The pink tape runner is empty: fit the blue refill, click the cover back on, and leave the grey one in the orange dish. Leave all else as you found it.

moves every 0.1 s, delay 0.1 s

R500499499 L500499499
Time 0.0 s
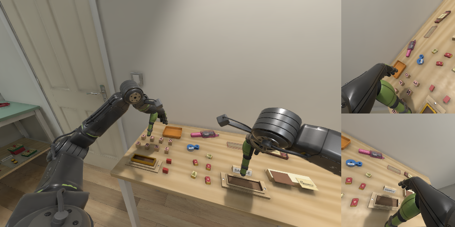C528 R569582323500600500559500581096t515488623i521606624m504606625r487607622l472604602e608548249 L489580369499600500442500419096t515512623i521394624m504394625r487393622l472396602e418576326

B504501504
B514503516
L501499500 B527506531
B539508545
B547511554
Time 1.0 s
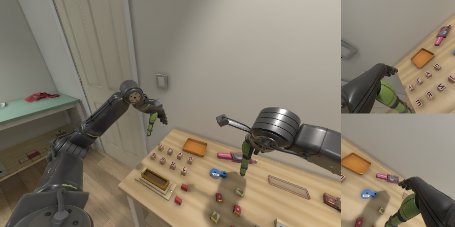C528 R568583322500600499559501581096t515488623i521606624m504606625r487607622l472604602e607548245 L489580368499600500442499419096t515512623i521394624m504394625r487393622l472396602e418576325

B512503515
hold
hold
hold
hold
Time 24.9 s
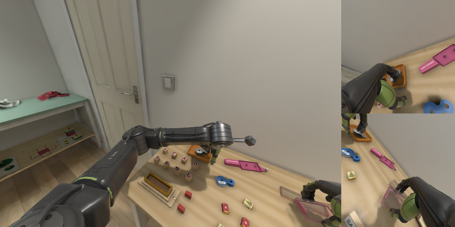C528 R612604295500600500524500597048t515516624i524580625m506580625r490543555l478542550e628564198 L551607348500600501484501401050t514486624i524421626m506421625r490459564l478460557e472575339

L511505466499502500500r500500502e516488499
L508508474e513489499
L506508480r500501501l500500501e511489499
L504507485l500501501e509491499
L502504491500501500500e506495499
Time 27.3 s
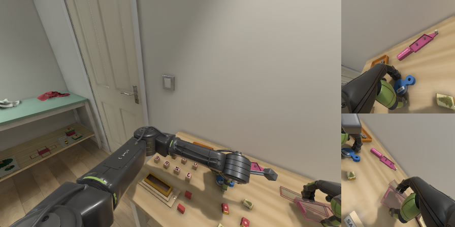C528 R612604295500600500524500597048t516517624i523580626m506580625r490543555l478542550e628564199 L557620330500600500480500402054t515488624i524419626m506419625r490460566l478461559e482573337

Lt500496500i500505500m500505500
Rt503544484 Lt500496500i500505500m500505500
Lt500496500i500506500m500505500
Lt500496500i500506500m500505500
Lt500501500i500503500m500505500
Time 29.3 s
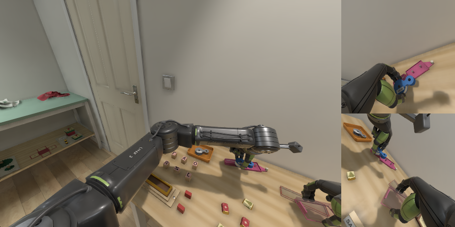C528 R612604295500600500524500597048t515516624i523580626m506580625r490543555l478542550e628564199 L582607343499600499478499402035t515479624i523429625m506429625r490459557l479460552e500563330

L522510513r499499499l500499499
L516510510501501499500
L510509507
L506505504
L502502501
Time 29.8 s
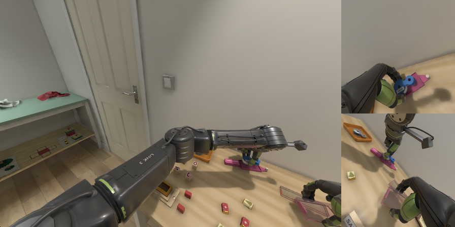C528 R612604295500600500524500597048t515516624i523580626m506580625r490543555l478542550e628564199 L594612350500600499478499403035t515479624i523429625m506429625r490458556l478458551e510565323

L500500500
hold
hold
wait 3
L499503499500498500500
L499507499500497500500
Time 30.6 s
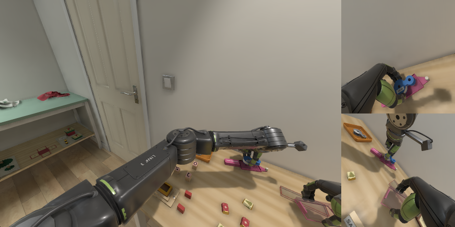C528 R612604295500600500524500597048t515516624i523580626m506580625r490543555l478542550e628564199 L595613350500600500478500403035t515479624i523429625m506429625r490458556l478458551e511566322

L499509499500498500500e503502497
L499509500
L499508500
L499507500
L499503500
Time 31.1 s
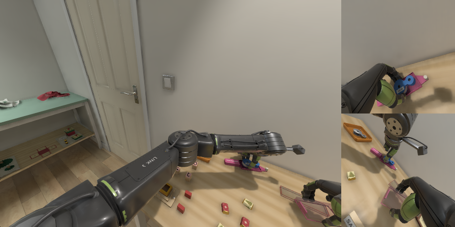C528 R612604295500600500524500597048t515516624i523580626m506580625r490543555l478542550e628564199 L595617350500600500480500402035t515479624i523429625m506429625r490458556l478458551e512567321

hold
hold
Lt501492499i500504499m500503499
Lt500499500i500500501m500501500
Lt500502500i500498500m500498500
R498499502 L498499499500501500500t500504500i500495500m500495500
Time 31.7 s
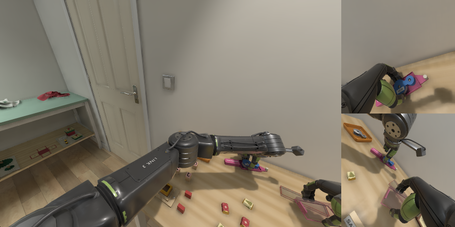C528 R612604295500600500524500597048t515516624i523580626m506580625r490543555l478542550e628564199 L595618351500600500480500402036t515480624i524429625m506429624r490458556l478458551e513568321

R495499511 L498491500t500506500i500491500m500492501r500501502l500501501
R492499523 L496481502t500504500i500491500m500491501r501503503l501503503
R488500536500499500500 L486473508500501500500i500496500m500495501r500501506l501502505
R484500547 L473470515500503500500m500499500
R482500553500499500500 L461470521500506499500r500500503e459486528
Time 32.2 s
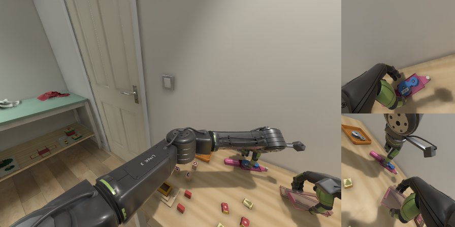C528 R610604305500600500524500597048t515516624i523580626m506580625r490543555l478542550e627564209 L593612352500600500479500402051t515486624i524420626m506420625r490460560l479461554e510565324

R481500555 L454472524499509499500r500500502l500499503
R482500553501499499500 L454474525500511500500r500500502
R484501549501498499500 L457476523500511500500r500500502l500500502
R487503544 L462477520500509500500r500500502l500500501
R489505538 L467480518500508500500r500500502
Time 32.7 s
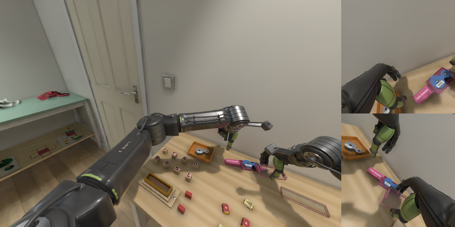C528 R602605333500600499521501598048t515516624i523580626m506580625r490543555l478542550e618565236 L571598364501600500463500407051t515486624i524420626m506421625r490460564l478460558e485560337

R491506530 L473484515500507500500l501500501e473494506
R493508523501499499500 L477487512500505500500t500499500e478493503
R496509515 L483490508500504500500
R497512506 L488494505500503501500
R500505502t505544484i499476495 L495492502l500501500
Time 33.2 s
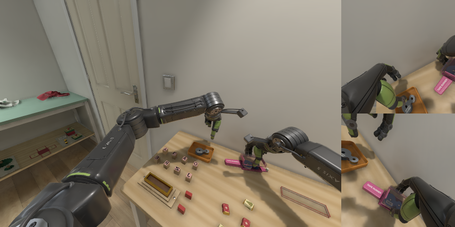C528 R597609349500600499520501598048t515516624i523580626m506580625r490543555l478542550e608566250 L557590372500600500453500412050t515486624i524420626m506421625r490460566l479460559e470557340

R500507499
hold
hold
hold
hold
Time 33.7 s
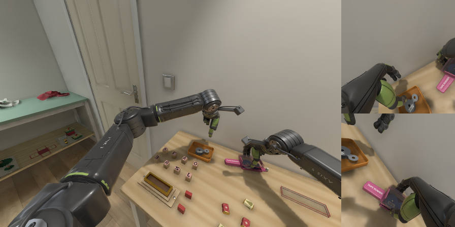C528 R597612350500600500520500598048t515516624i524580626m507580625r490543555l478542550e607567251 L556589373500600500452500412050t515486624i524420626m506421625r490460566l479461559e469556340

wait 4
R500499498
R501499498 L501499498
R501499498
hold
hold
R501503497
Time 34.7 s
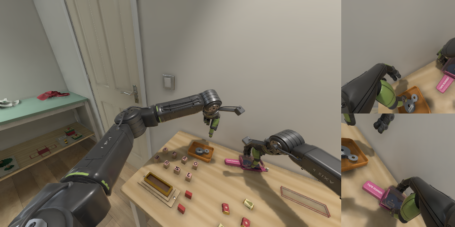C528 R597612349500600500520500598048t515516624i524580626m507580625r490543555l478542550e607567250 L556589373500600500452500412050t515486624i524420626m506421625r490460566l479461559e469556340

R502507496500501501500
R502509497
R501509498
R500509499
R500509499
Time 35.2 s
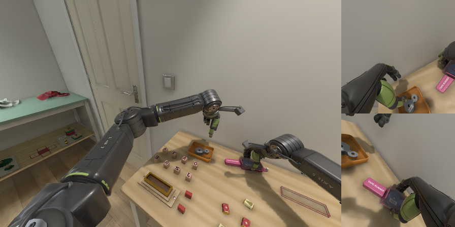C528 R598617349499600500521501598048t515516624i524580626m507580625r490543555l478542550e608569250 L556589373500600500452500412050t515486624i524420626m506421625r490460566l479461559e469556340

R500509499
R500513498
R500516498
R500518498499500500500
hold
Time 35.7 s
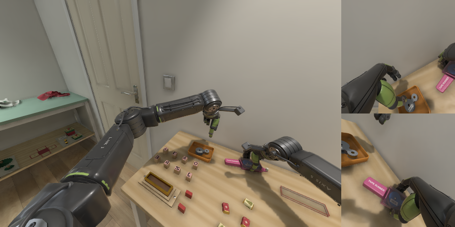C528 R599618350500600501521499598048t515516624i524579625m507579625r490543555l478542550e608571251 L556589374500600500452500412050t515486624i524420626m506421625r490460566l479461559e470556341

hold
R500517498
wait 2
R500512498
R500506498
R500501498
R500496498
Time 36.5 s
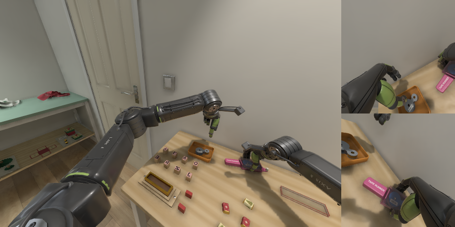C528 R598618350500600501521499598048t515516624i524579625m507579625r490543555l478542550e608570251 L557589374500600500452500412050t515486624i524420626m506421625r490460566l479461559e470556341

R500493498
R500492498
R499493498
hold
hold
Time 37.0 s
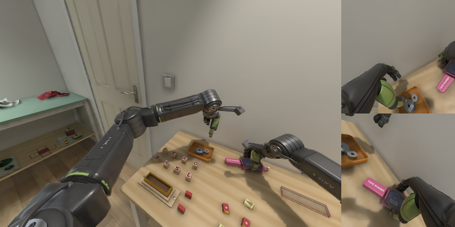C528 R598615349500600500521500598048t515516624i524579625m507579625r490543555l478542550e608569249 L556589373500600500452500412050t515486624i524420626m506421625r490460566l479461559e469556340

hold
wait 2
R500501498
R500504498
hold
hold
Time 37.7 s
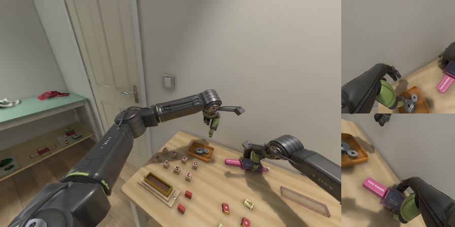C528 R598617349500600500521500598048t515516624i524579625m507579625r490543555l478542550e608569249 L556589373500600500452500412050t515486624i524420626m506421625r490460566l479461559e469556340

hold
Rt502524495i499488498m499488497
R500498499500499500500t499500500i500499500m500499500
Rt500498500i500502500m500502500
R500497499t500497500i500504500m500504500
R499490499t501489499i500511500m500511500r500499502l500499501
R500480498t500486499i500513500m500513500r500498506l501498505
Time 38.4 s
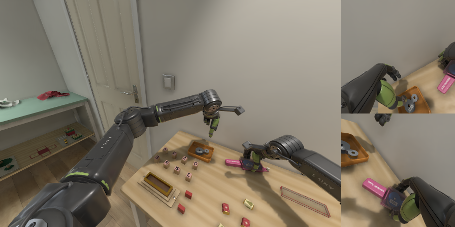C528 R598617349500600500520500598054t515512624i524581625m507582625r490543555l478542550e608569249 L556589373500600500452500412050t515486624i524420626m506421625r490460566l479461559e469556340

R502471494t500492500i500506500m500507500r500499504l500498504
R503465488500501500500t500499501m499500500r500497504l501498506
R504465484i500497500m500497500r500499505
R505469481t500502500m500498500l501500504
R504475483l500500502
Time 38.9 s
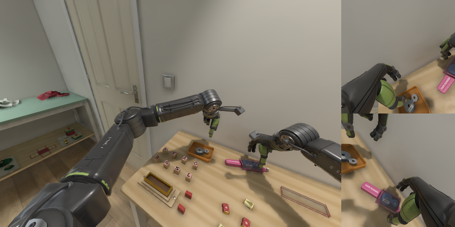C528 R599602345500600500521500598073t515503625i524590626m506591625r490540562l479539557e611562246 L556589373500600500452500412050t515486624i524420626m506421625r490460566l479461559e469556340

R504479486t500501500r500500502
R503484490l500500501
R502490493
R500495496
hold
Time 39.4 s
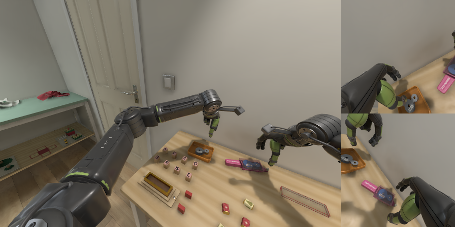C528 R601592338500600500521500598071t515504625i524590626m506590625r490540566l478539560e615558241 L556589373500600500452500412050t515486624i524420626m506421625r490460566l479461559e469556340

hold
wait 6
R500499498
hold
hold
hold
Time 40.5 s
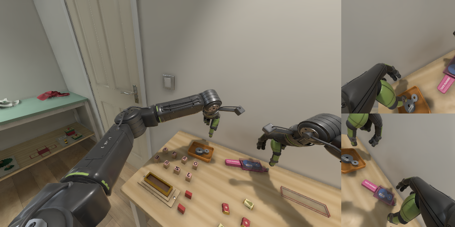C528 R601592338500600500521500598071t515504625i524590626m506590625r490540566l478539560e615558241 L556589373500600500452500412050t515486624i524420626m506421625r490460566l479461559e469556340

hold
hold
hold
hold
hold
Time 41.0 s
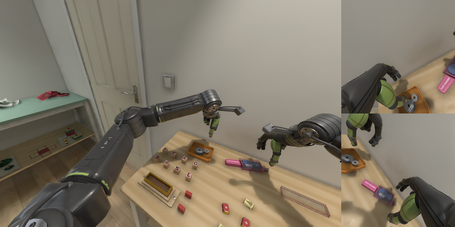C528 R601592338500600500521500598071t515504625i524590626m506590625r490540566l478539560e615558241 L556589373500600500452500412050t515486624i524420626m506421625r490460566l479461559e469556340

done
